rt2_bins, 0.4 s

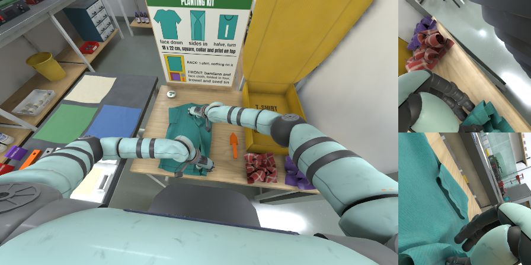R 564 94 806, 39 11 -92, 27 93 23, 18, tips 13 25 104, 18 56 106, 3 56 105. L 270 10 804, 0 5 -100, -3 100 5, 17, tips 13 -24 104, 18 -55 105, 3 -53 105. Base. Head 7 55. Camera 98 9 1415, 50 7 -86, 12 -99 -1

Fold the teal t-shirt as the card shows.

0 128 131 129 139 127 125 178 128 129 128 128 128 128 128 127 128 128 132 129 142 128 127 177 128 128 128 128 128 128 128 128 128 128 128 128 128 128
